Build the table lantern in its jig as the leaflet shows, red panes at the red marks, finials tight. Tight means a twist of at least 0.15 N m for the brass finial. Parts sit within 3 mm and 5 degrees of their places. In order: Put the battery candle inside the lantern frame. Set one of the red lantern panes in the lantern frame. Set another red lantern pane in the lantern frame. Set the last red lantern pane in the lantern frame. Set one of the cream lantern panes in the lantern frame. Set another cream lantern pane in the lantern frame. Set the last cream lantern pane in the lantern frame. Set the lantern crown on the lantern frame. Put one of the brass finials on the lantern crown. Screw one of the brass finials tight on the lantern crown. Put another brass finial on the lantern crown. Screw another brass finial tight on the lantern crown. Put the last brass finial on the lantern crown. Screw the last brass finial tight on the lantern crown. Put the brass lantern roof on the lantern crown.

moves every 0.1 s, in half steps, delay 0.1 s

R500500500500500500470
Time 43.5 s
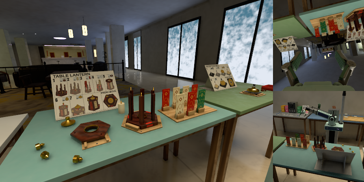C515 R654506369464551578407488465096e653485313

R489502504498498499500
R474504511497496498500
R443510525492492497500
R412514539489488494500
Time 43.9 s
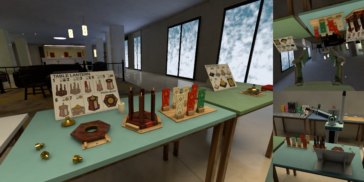C515 R651507369464552577407488464066e652485314

R388518548483484492500
R373520554482482491500
R369522556483482489500
R368522558483482489500
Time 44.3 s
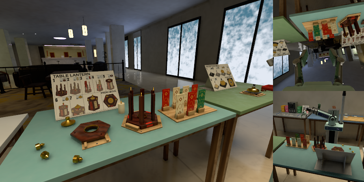C515 R636509376460559570410488458066e639484323

R368522558483480489500
R368522558483480489500
R368522558484480488500
R366522556484482488500
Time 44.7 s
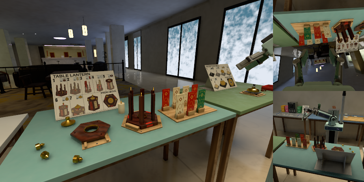C515 R612514387457569558415489449066e623483335

R367522555485482486500
R369520556485480486500
R369520556485480486500
R368520558485480486500
